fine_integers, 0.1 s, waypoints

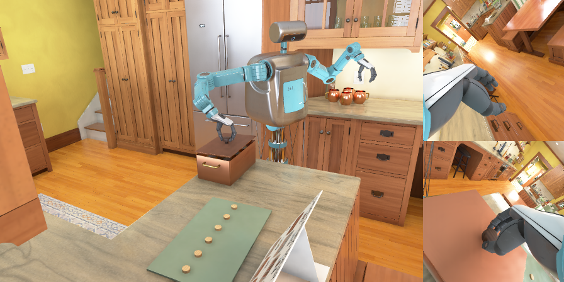R 172 -615 180, 3 2 -100, 81 58 3, 28, tips 16 24 124, 24 67 126, 5 67 125. L 326 473 323, 0 0 -100, -99 -15 0, 44, tips 15 -18 124, 24 -76 125, 6 -76 126. Base. Camera 1279 -1594 735, -73 58 -36, 64 77 -5
17192,-61545,18001,14322,27737,457,2829,1550,2354,12431,2408,6687,12565,537,6679,12548,32624,47327,32271,23790,-20517,-15,4364,1515,-1756,12418,2425,-7630,12545,595,-7609,12553,0,0,0

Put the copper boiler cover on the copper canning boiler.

16750,-61317,17046,14255,27744,490,1346,1857,5614,11300,2187,4970,12031,517,5127,11904,32600,47398,32251,23765,-20546,-9,4378,1526,-1734,12419,2423,-7636,12544,593,-7613,12550,57,70,0
